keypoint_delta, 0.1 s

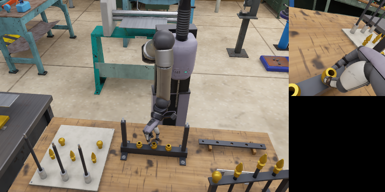R 44 848 725, 20 90 -38, -88 -1 -48, 9, tips 14 23 104, 13 52 106, 5 38 52, -9 36 46. Base. Camera 906, 0 61 79, 100 0 0

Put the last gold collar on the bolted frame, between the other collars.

R501506502491499494507499503t501512497i502489497m500500500r500500500
